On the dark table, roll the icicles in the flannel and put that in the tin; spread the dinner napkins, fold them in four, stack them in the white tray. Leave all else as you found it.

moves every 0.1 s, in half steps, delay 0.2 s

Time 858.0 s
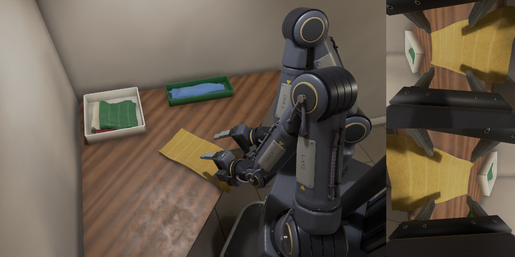C552 R534706394431568525436427524080e578595411 L521706372444568547553573456080e567588343

B451500500
B453500500
B461500500
B476500500
hold
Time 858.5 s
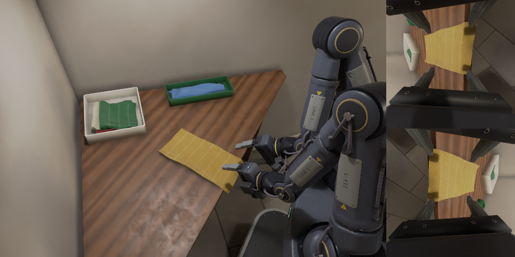C552 R556705382431568525436427523080e599595399 L543705360444568547552573457080e589588331

hold
B500500500
hold
hold
hold
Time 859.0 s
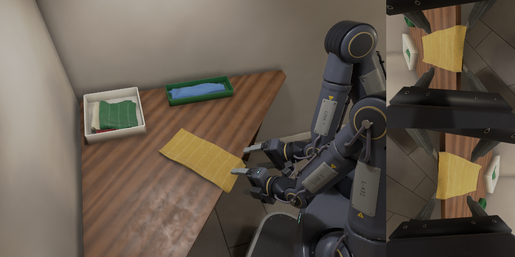C552 R559706381431568525436427524080e601595398 L546706358444568547553573456080e591588330

hold
R502500499500500500496 L500500500500500500496
R499508498 L500508500
R497518499 L498518501
R496524500 L496524500
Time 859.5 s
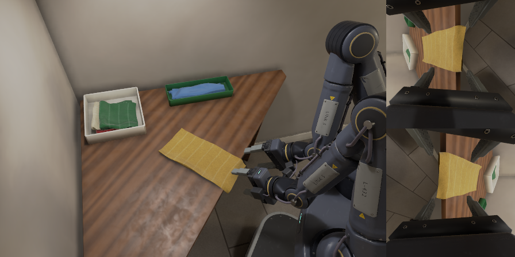C552 R560706381431568525436427524080e601595398 L546706358444568547553573457080e591588330

R497526499500500500496 L497526499500500500497
R496524497 L498526501
R496524497 L498524501
R495524498 L496524502
R496524500 L496524502
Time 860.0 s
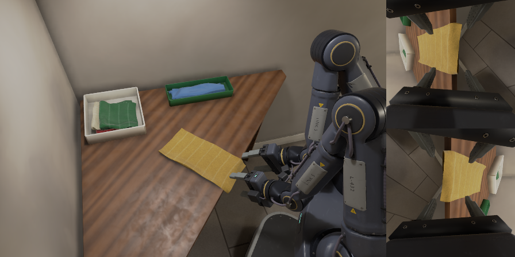C552 R558714381431568525436427524071e592603399 L545713359444568547553573456073e586596339

R493522504 L493524504
R489522506 L489524506
R488520507 L488522507
R488520507 L488518507
R486520508 L488518507
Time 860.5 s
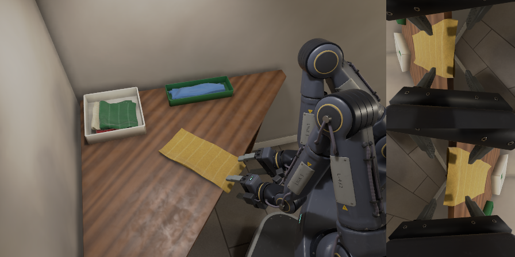C552 R556720382431568525436427524071e588609400 L543720360444568547553573456073e583602344

R486518508 L485518506
R482510510 L481512508
R479504512 L479504512
R479500512 L479500512
R479498512 L479498512
